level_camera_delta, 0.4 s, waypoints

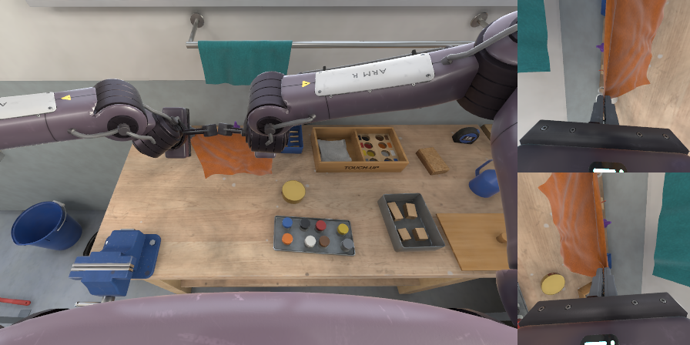R 16 463 440, 0 71 70, 1 -70 71, 2. L -185 463 440, 1 71 70, -1 70 -71, 2. Base. Head 0 56. Camera 738, 0 83 56, 100 0 0

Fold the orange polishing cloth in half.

R501540506499501500498 L498541507499500500498 B500501500
